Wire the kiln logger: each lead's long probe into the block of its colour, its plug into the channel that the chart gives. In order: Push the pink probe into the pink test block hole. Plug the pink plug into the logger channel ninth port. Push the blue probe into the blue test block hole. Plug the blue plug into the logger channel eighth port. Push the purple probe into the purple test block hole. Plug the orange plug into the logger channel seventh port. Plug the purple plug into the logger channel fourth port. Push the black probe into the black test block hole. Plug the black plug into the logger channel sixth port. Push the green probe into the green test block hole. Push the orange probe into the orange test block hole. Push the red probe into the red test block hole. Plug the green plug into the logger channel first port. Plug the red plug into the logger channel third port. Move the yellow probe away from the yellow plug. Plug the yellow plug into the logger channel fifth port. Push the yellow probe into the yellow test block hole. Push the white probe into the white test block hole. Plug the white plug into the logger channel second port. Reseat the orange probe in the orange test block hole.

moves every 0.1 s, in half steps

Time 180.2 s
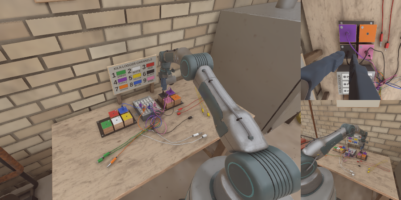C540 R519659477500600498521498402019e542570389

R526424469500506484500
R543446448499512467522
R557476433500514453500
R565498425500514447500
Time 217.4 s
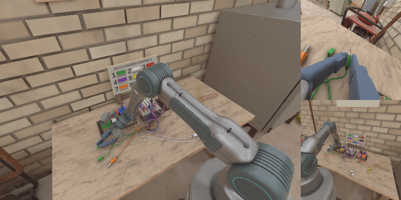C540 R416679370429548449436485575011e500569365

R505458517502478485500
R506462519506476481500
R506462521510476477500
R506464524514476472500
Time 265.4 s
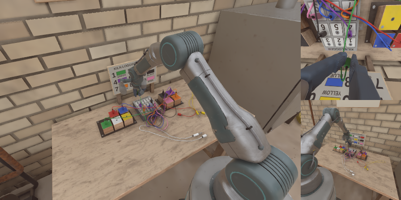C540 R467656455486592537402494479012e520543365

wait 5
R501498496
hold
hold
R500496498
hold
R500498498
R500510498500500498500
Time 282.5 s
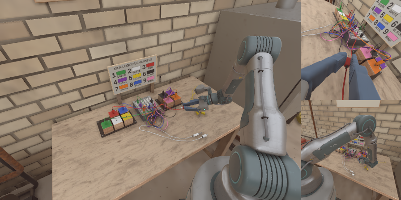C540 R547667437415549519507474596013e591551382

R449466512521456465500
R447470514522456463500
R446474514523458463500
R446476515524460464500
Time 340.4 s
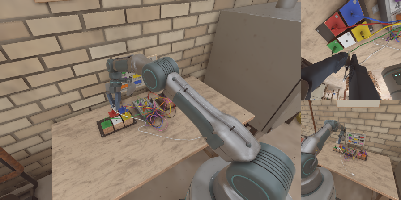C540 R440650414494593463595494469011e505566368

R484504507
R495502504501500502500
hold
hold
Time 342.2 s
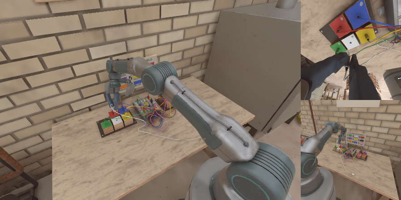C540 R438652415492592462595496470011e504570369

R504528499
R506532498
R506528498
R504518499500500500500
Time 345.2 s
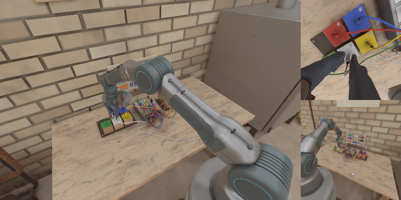C540 R437666414503600493595495469017e499562360

R501490498519498494500
hold
hold
R504498499500500500483
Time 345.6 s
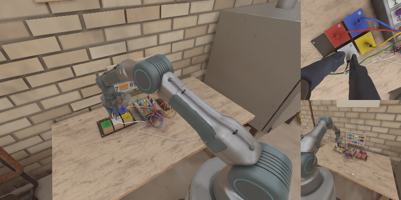C540 R437665414505600499595495470017e498559357

hold
R503496497
hold
R502496499
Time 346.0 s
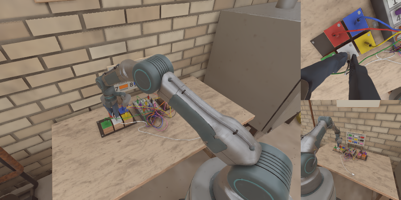C540 R438665414505600499595495470012e498558357

R502504499
R504512499
R506518498
R505522496
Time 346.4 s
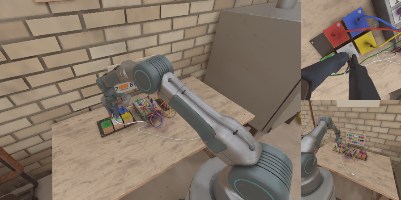C540 R438667414505600499595495470011e498559357

R505524496
R507524496
R508528493
R508532493
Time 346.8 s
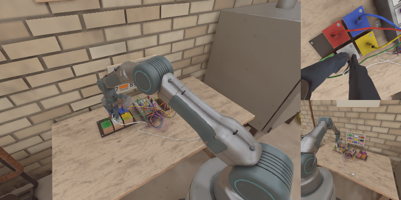C540 R437669414504600499595496470011e498560358

R510534493
R510532493
R510526493
hold
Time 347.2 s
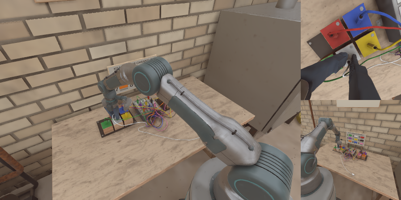C540 R437672414503600500595497470010e497561358

hold
R507508496
R505502496497500497510
R505500496497500497508
R505500496499500498500
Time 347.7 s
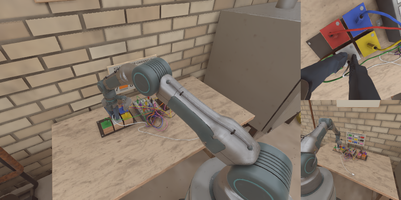C540 R438672414505600498595495470018e497562358

hold
hold
R504490499
R504482499
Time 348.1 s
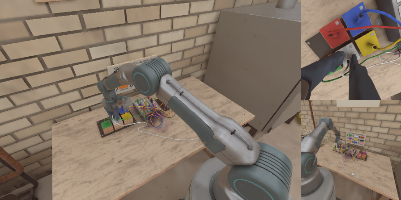C540 R438672414505600499595495470019e497561358

R506466498
R508450498
R508430498
R508418498
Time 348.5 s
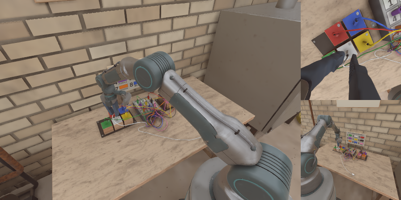C540 R438663413505600499595495470019e499556356

R512410497
R526414495501504498500
R559442489506514486500
R593476484513524473523
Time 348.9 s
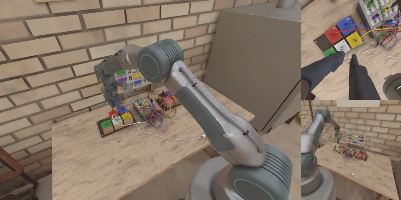C540 R446646412511599501593490464019e504545353

R616502481518530465500
R625510480520532461500
R632514478523530460500
R633516479524526461500
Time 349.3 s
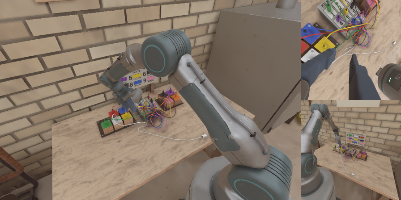C540 R471649408537592510578475442042e507538348

R634516478526524463500
R633518478528520463500
R632520478528516464500
R631522477529514466500
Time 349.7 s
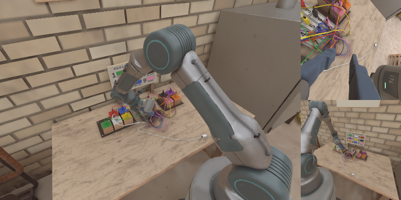C540 R498653403560577520562470427042e509534346

R631522477528512468500
R630524478526508469500
R629524478525504470500
R629526479526502473500
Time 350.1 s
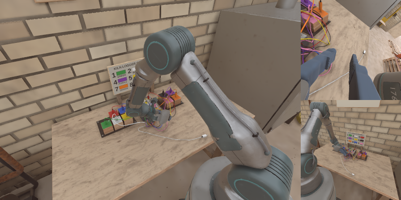C540 R524658399575559529552473419042e509536348

R629528477524502476500
R629530476522500480500
R628532476519500482500
R627532477519500486500
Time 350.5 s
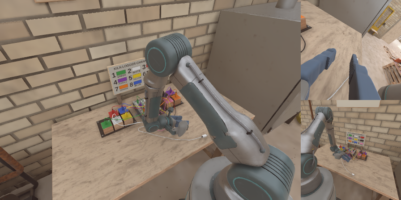C540 R550664395582543537549479415042e509542355

R622536476516502492500
R614538477516504497500
R599538477512508500500
R584536480508508500500
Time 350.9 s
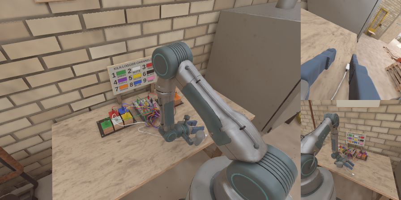C540 R571672391585537538545487412042e514552367

R560532486504506501500
R539524490
R519516494
R509508495
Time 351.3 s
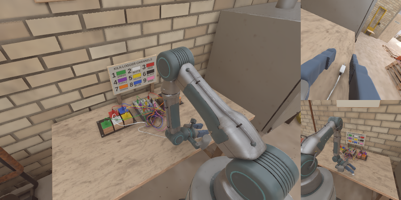C540 R579676389585537537544488411042e517558374

R501502497
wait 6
R499500498
R497500499
hold
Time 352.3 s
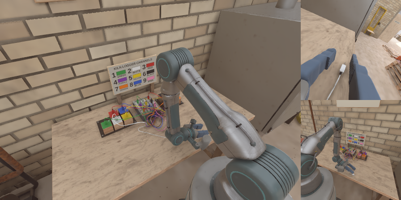C540 R578677389585537537544488411042e517559374

hold
hold
R501502497502504499479
R499508498503510501500
R497520499501516502500
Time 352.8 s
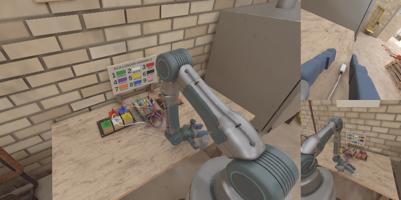C540 R578678389586537534541489409041e517560374

R498530496500518500500
R499534498500512500500
R499532498
R501524497
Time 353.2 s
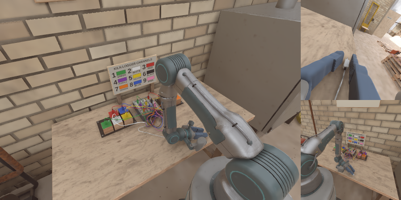C540 R578684389589537527533489406021e516566377

R501516497500500500495
R502508499
R501506497
hold
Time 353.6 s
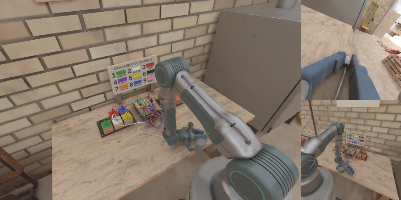C540 R578687389589537527532489406015e516569378

hold
R499502498498500501484
hold
R501500497
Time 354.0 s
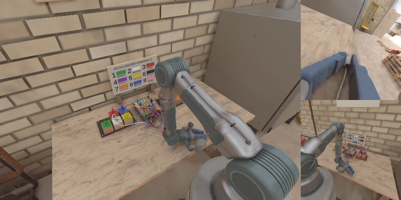C540 R578688389589537526532489406013e516569378

hold
hold
hold
R501496497
R499490498
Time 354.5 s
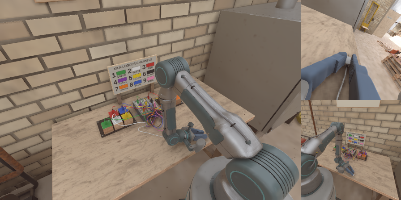C540 R578687389589537526533489406012e516569378

R494480501
R488470506501502502500
R475458517504506503500
R462448527505512504500
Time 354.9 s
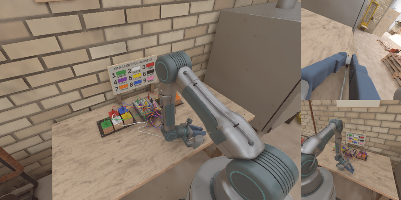C540 R574681392589538524530491405012e516563375

R444442538504518509500
R432442546501526517500
R422444552498530523500
R416446556495530528500
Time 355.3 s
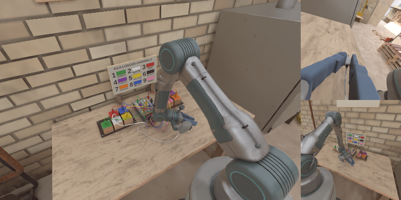C540 R559669402587550508513493401012e520549369

R411450560492526537500
R407454562489524543500
R407458563487520546500
R406462564487516550500
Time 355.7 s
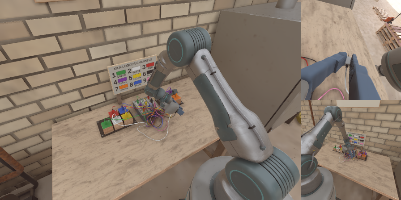C540 R540660415568573490500486401012e526541367

R404466566487512554500
R403468567488506557500
R403470566489502557500
R405474567491498557500
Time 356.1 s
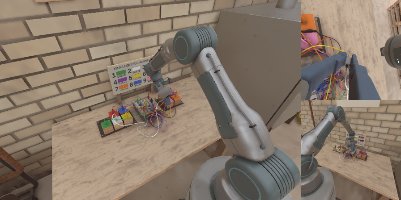C540 R519653429535592480503478403012e531541369

R405478567493492558500
R406480569494488558500
R405484569497486559500
R407488570501486558500
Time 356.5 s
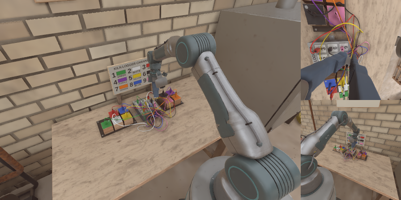C540 R499649444498597478521479405012e534547375

R417496565507484553500
R427504558508484550500
R437512553510486541500
R447522549509490529500
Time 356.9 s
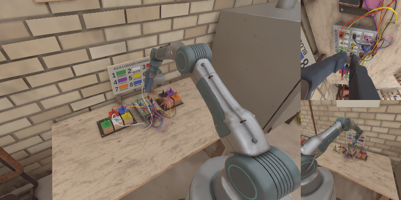C540 R486649455472594481535492407012e536558382

R460526536507496515500
R476526523501500507500
R490518509
R499512502500500500500
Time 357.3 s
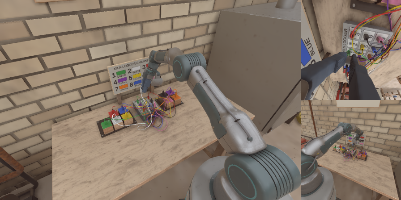C540 R480654462465592482538497408012e534568386

R501504498
hold
hold
hold
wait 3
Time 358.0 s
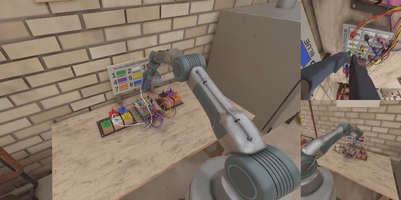C540 R480655462465592482538497408012e534569387

R500498494
hold
hold
hold
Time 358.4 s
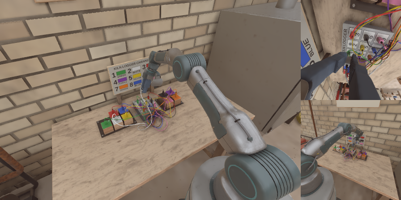C540 R480655461465592482538497408012e534568386

R491500507502520501500
R484502517502536501500
R486506516502528501500
R490512512502512501500
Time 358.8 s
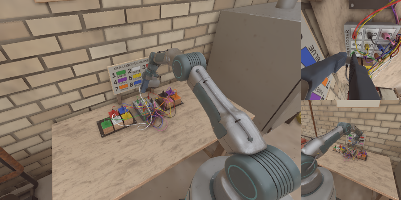C540 R478656465463592489522497402012e534567386

R495526505
R498538500
R501542496
R501540496
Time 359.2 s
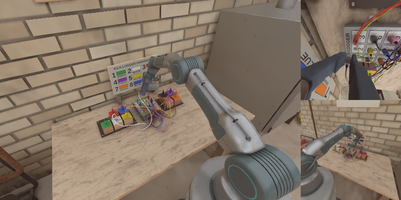C540 R477664465462592490521498402012e533572387

R501536496
R501528496
R501520496
R501514496
